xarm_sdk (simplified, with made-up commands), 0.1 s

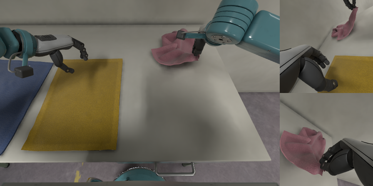R 563 -207 931, 12 -4 -99, 93 -33 13, 0, tips 15 44 123, 24 54 125, 4 54 124. L 506 214 932, 17 -12 -98, -80 57 -20, 47, tips 15 -16 124, 21 -78 125, 4 -78 125. Base. Head 0 57. Camera 180 0 1251, 54 0 -84, 0 -100 0
right.set_servo_cartesian([563.2, -207.4, 930.8, 172.6, 0.0, 70.3])
right.set_gripper_position(0)
right.move_thumb(15.5, 43.9, 122.9)
right.move_index(23.6, 53.6, 125.2)
right.move_middle(3.7, 53.8, 124.4)
left.set_servo_cartesian([506.4, 214.0, 932.1, -168.2, 0.0, -125.6])
left.set_gripper_position(414)
left.move_thumb(15.2, -16.0, 124.2)
left.move_index(21.1, -77.7, 125.4)
left.move_middle(3.7, -77.9, 125.5)
base.move(0.0, 0.0, 0.0)
head.move(0.0, 57.2)

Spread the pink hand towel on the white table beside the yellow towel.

right.set_servo_cartesian([539.4, -208.0, 925.8, 174.2, 0.1, 74.1])
right.move_thumb(18.9, 70.0, 109.6)
right.move_index(19.1, 34.5, 115.8)
right.move_middle(4.6, 44.4, 119.5)
left.set_servo_cartesian([511.5, 197.0, 930.0, -169.6, 0.3, -128.1])
left.move_thumb(14.9, -15.8, 124.2)
left.move_index(21.1, -78.3, 125.4)
left.move_middle(3.7, -78.6, 125.5)
base.move(-0.1, 0.0, 0.0)
